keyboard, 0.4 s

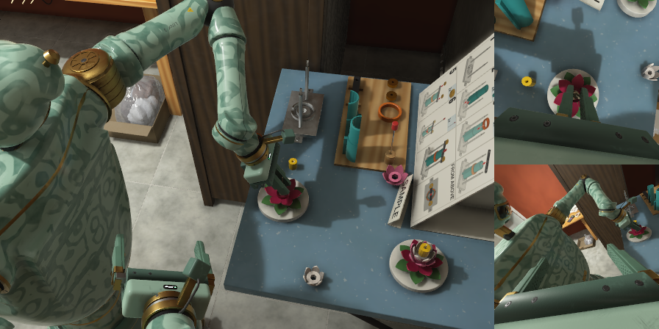R -178 723 397, -23 31 92, 91 40 9, 110. L 15 1032 713, 47 88 -9, -20 0 -98, 13. Camera 1946, -5 80 60, 100 7 0

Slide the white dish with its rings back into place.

L> r1 z15
